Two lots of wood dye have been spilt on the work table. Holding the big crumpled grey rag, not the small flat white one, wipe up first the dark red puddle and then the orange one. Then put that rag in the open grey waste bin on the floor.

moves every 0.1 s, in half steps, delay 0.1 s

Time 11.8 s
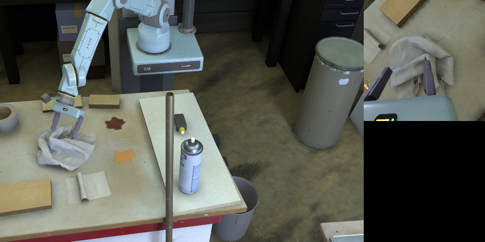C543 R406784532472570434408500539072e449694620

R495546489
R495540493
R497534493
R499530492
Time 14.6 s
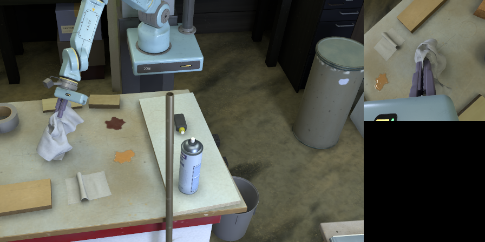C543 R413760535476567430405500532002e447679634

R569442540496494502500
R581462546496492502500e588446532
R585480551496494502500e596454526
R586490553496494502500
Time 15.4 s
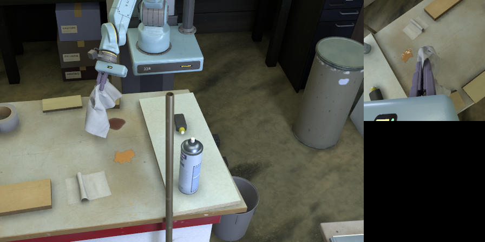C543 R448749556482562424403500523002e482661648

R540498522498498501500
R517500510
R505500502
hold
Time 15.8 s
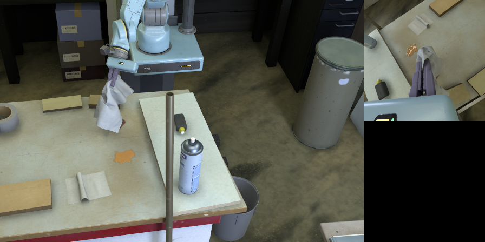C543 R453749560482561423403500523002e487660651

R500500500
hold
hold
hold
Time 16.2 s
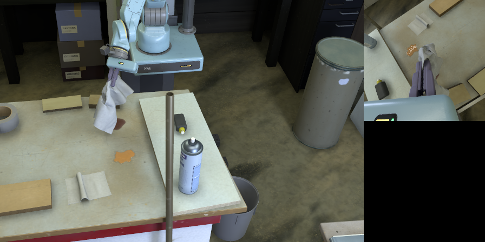C543 R453749560482561423403500523002e487660651

hold
hold
hold
hold
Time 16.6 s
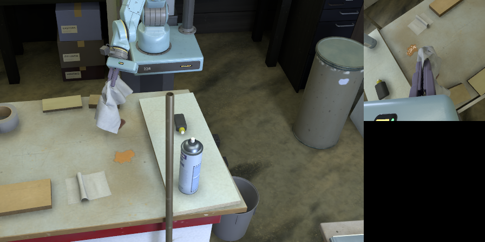C543 R453749560482561423403500523002e487660651

hold
hold
hold
hold
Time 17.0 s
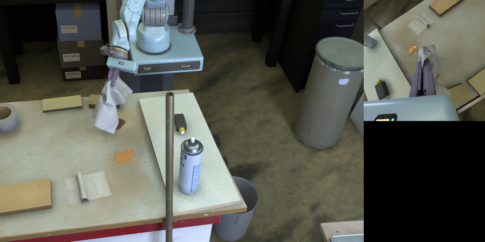C543 R453749560482561423403500523002e487660651

hold
hold
hold
hold
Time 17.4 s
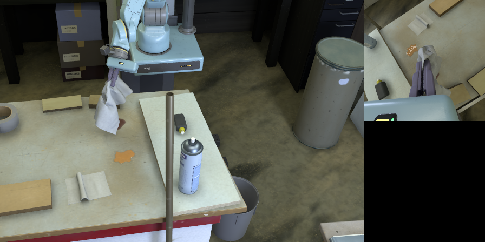C543 R453749560482561423403500523002e487660651

hold
hold
hold
hold
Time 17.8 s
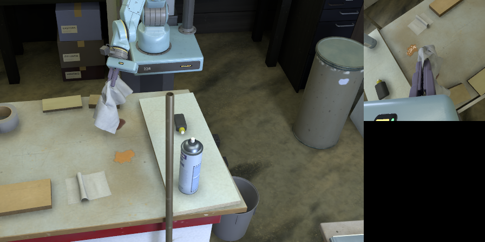C543 R453749560482561423403500523002e487660651

hold
hold
R500518500504500498500
R500540500506500498500
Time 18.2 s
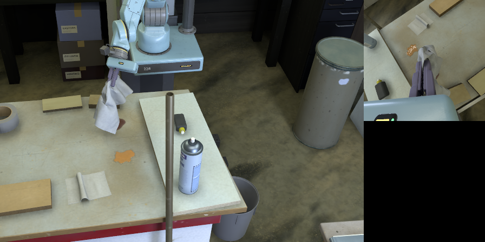C543 R453750560482562424403500523002e486660650

R500570500510500498500
R501594502512498497500
R500606500514500496500
R500608500515500496500
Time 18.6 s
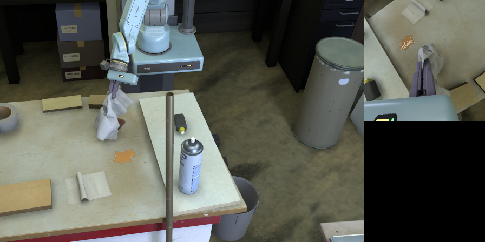C543 R453769560484569429403500523002e487668637

R503608501515500496500
R501604502514500496500
R501586502510500498500
R500562500
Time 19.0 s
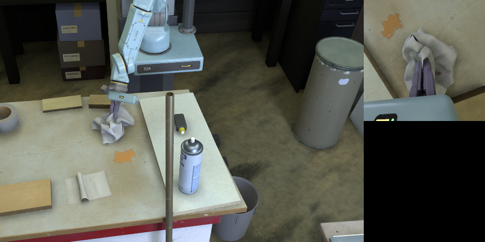C543 R453791560485576437403500523002e487681622

R494540487
R494528476
R514516487502500499500
R535508505e539506499
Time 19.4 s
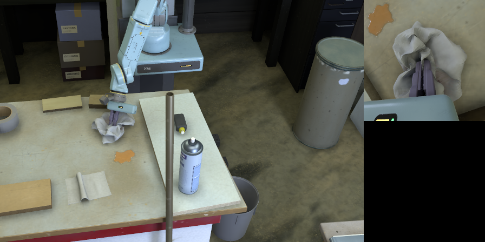C543 R453796557485576437403500523002e488686618

R526508526e542504502
R502508545
R467508536
R446508510
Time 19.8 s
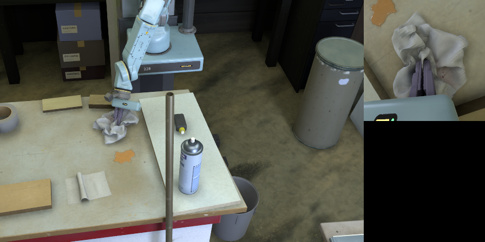C543 R454796563486576436403501522002e491686619

R448508474503500501500
R466508447
R505508439
R537508449
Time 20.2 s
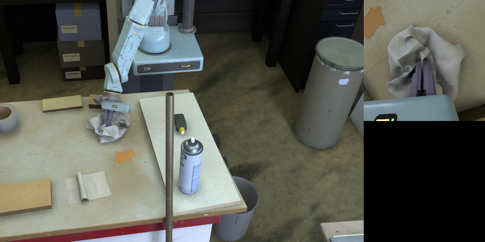C543 R448796555485576437403500523002e485688617

R563508475
R571508509
R555508542
R526508561
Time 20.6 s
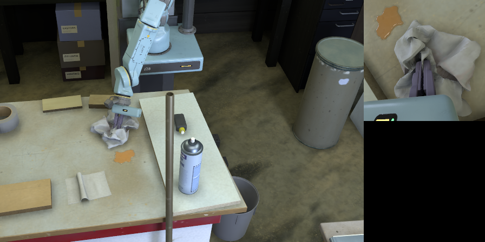C543 R459796556485576436403500523002e497688618

R489508566
R458508555
R437508531
R428508505e433504490
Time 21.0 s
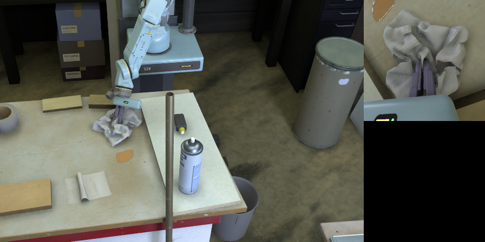C543 R453796566486576436402501522002e492686619

R436508473
R449508448
R480508432
R508508431
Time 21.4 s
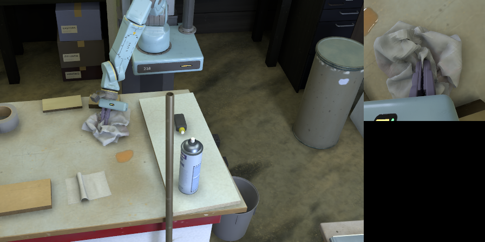C543 R443796557486576437403500523002e482688616

R540508450
R561508476
R576508500
R575508522
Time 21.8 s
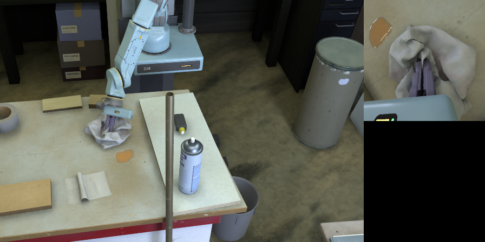C543 R454796551485576437403500523002e491689616

R558508545
R530508559
R494508563
R465508561
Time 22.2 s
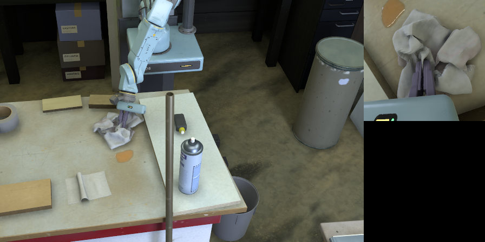C543 R460796561486575436403500522002e499687618

R441508540
R428508514e433502492
R429508482
R443508457
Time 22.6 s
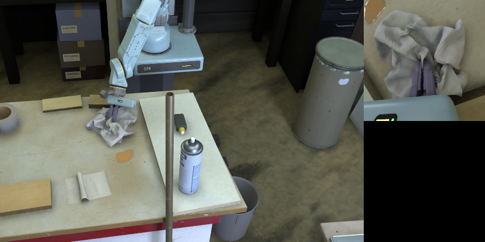C543 R448796564486576436402501522002e488686618

R470508439
R496508430
R530508444
R558508467
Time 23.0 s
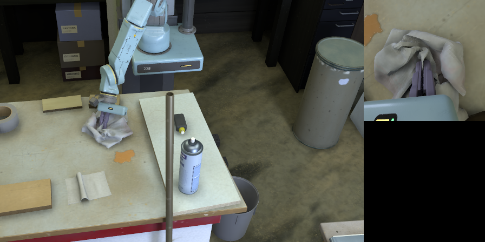C543 R446796552485576437403500523002e485689615

R570508496
R564506523
R540490537500498500500
R512468538496498502500
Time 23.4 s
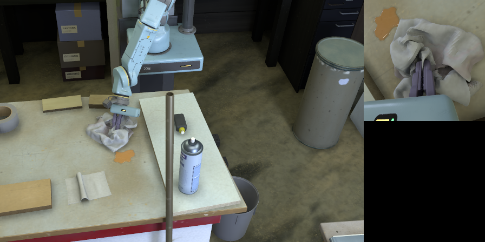C543 R458796555485576437403500522002e496688617

R494432522490498502500
R494404501486498502500
R494390487484498503500
R495392483484498503500
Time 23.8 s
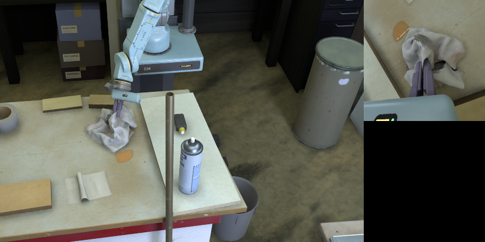C543 R456777557485569429402500521002e496676629

R498396470482498503500
R504404453483498505500
R516422430486496504500e489484520
R523442416492492501500e478500499
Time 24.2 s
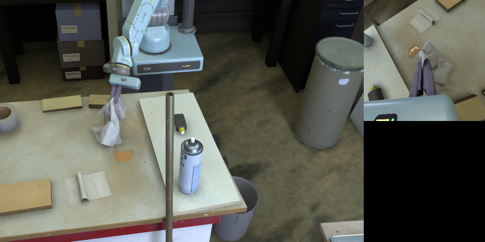C543 R458757547485560421402500519002e494669637

R527464406494490501500e479516476
R531480400496490500500
R529488405496492500500
R526490417496494502500
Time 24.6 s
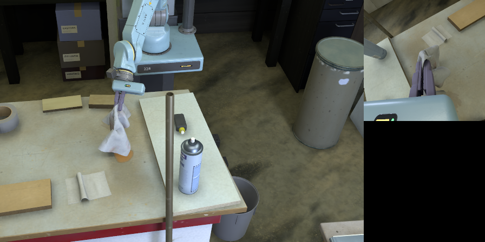C543 R463751526490557419401500513002e489674630

R521494443496496502500
R510498467
R503500488500498500500
R501502497500498500500
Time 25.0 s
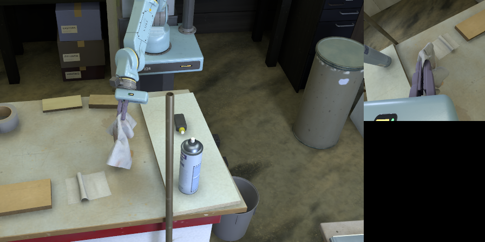C543 R466750517491556418401500511002e487677626

hold
hold
hold
hold
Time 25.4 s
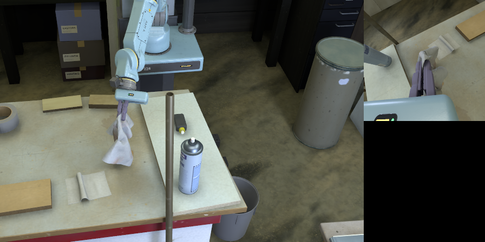C543 R466750517491556417401500510002e487677626

R500500500
hold
hold
hold
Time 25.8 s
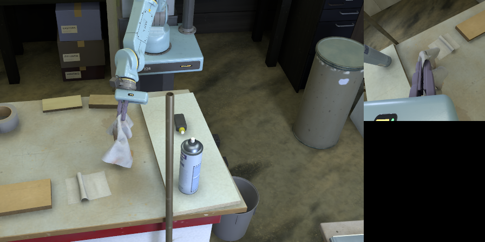C543 R466750517491556417401500510002e487677626

hold
hold
hold
hold
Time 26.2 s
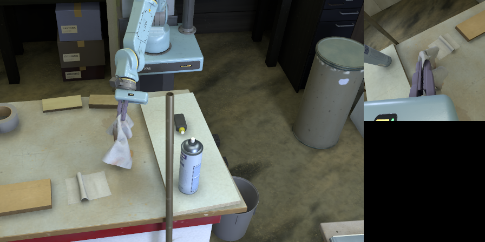C543 R466750517491556417401500510002e487677626

hold
hold
hold
hold
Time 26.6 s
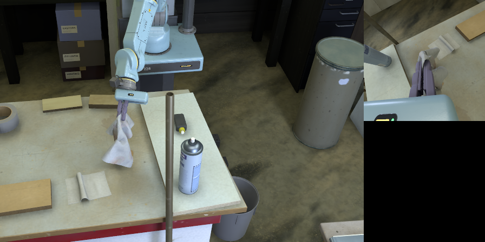C543 R466750517491556417401500510002e487677626

hold
hold
hold
hold
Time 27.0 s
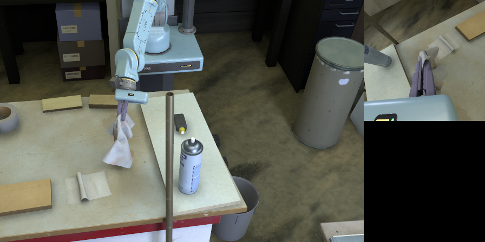C543 R466750517491556417401500510002e487677626

hold
hold
hold
E510499
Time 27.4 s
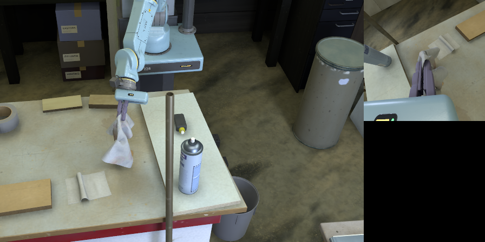C543 R466750517491556417401500510002e487677626

E536495
E569491
E597488
E608487
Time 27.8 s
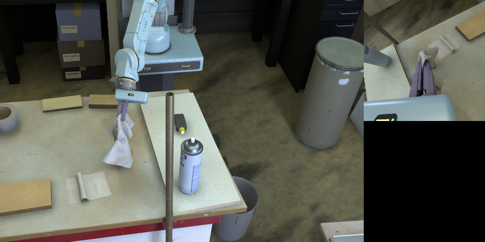C543 R466750517491556417401500510002e487677626

E599488
E571491
hold
hold
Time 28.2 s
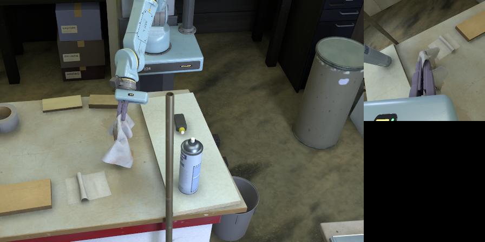C543 R466750517491556417401500510002e487677626

hold
hold
hold
hold
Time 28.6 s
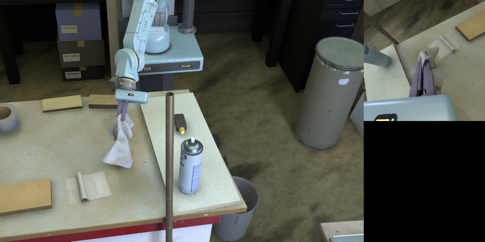C543 R466750517491556417401500510002e487677626

R500504500
R500520500502500498500
R500540500506500499500
R500570500510500500500
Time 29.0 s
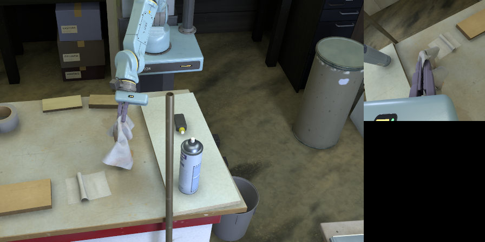C543 R466754517492558419401500510002e487679624

R502594502515500499500
R500608502517500497500
R500610502517500497500
R500608502515500499500
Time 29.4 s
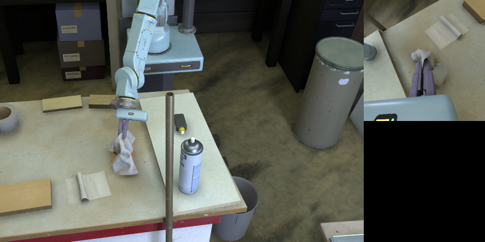C543 R466776518492567426401500510002e486689615

R500602502513498498500
R500580502508498500500
R498560498504500499500
R503536484
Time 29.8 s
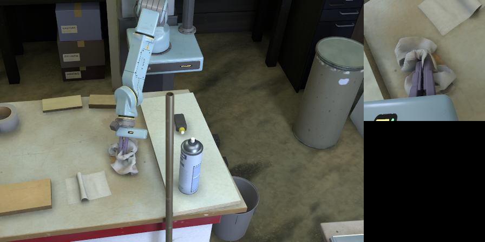C543 R467795518493572431400500510002e487700608

R503520476
R520514494
R531514517
R515514536
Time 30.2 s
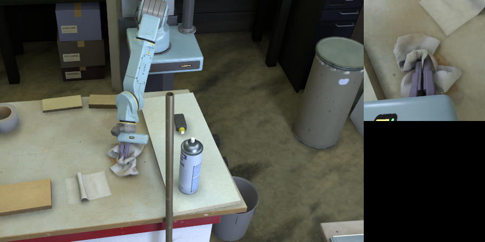C543 R469796517493571430401501510002e490702607

R481512541e498486508
R451512519
R444512486
R473512462
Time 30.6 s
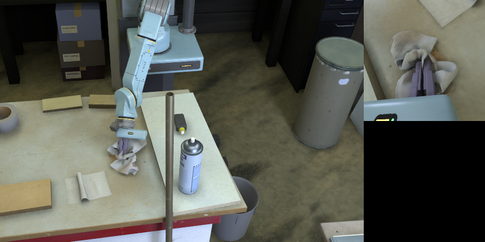C543 R463796519494571430400501509002e485701608

R510512449
R545512450
R562512468
R562512508
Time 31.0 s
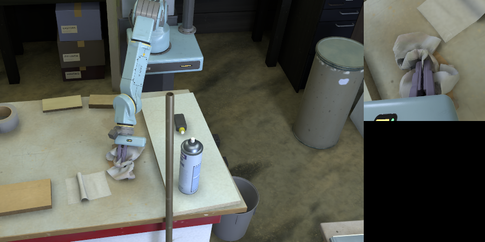C543 R469796511493571430401500511002e485705606

R544512546
R510512563
R473512562
R444512544
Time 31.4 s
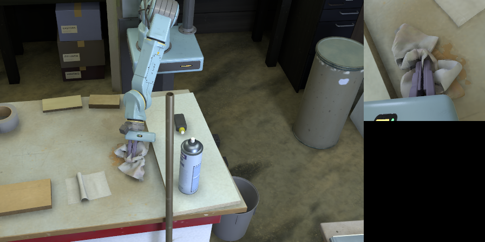C543 R472796521494570429400501510002e496700609

R429512518
R429512486
R443512460
R488512449
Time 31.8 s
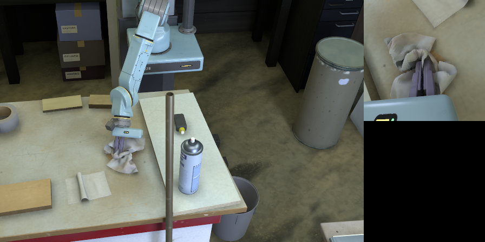C543 R460796519494571430400501510002e483701608

R533512450
R560512447502500502500
R564512454
R564512486
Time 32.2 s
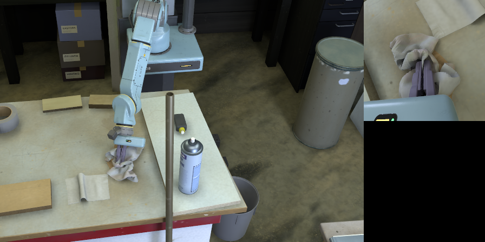C543 R468796509492571430401500510002e483706605

R558512524
R538512553
R504512568
R468512565
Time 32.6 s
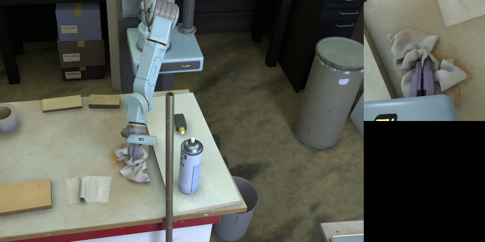C543 R475796518493571430400500510002e499703608

R443512550e478484506
R428512522
R424512495
R448512467
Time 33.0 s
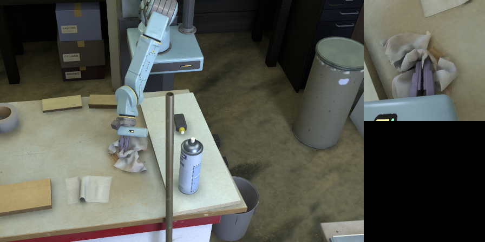C543 R463796523494571430400501509002e491700608

R475510450
R515510446
R547510450
R563510472
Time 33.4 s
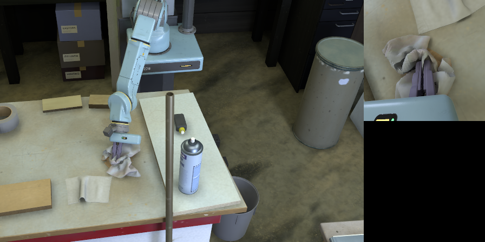C543 R464796513493572431401500510002e484704606

R560508494
R536498522500498500500
R512478541498498500500
R499438535492498500500
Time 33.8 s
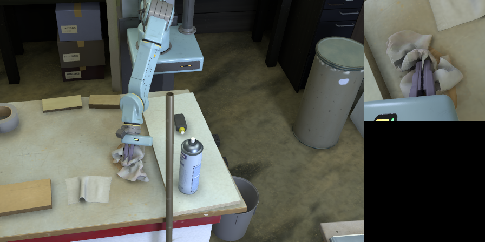C543 R471794516493571430400500510002e494702608

R501402516487496502500
R507390506485494501500
R509388506484496501500
R521390508484496501500
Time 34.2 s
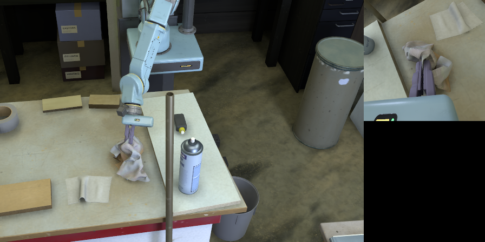C543 R472772519495563422400500506002e498688617

R536396512484494501500
R556412517489490502500
R572426525496486501500
R588442530498484500500
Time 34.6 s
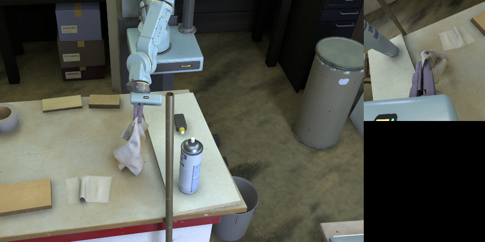C543 R484752523501556417400500499002e502676629

R596456530500482500500
R604466531500482500500
R600470533500484500500
R590472529500486500500
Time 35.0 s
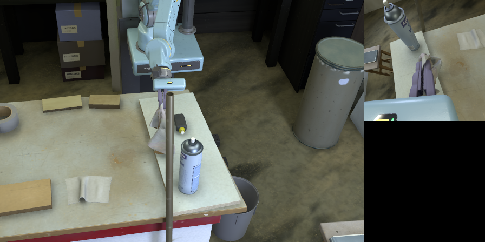C543 R505743530511556418401500486002e506669639

R577476524500488500500
R552484517500492500500
R527490510500496500500
R510498502
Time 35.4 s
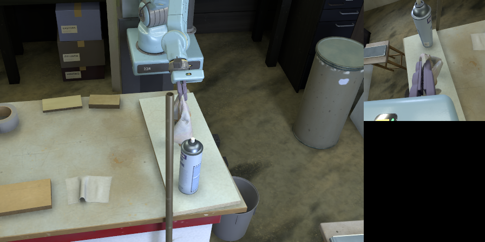C543 R517739534516556419402500480002e508667644

hold
hold
hold
hold
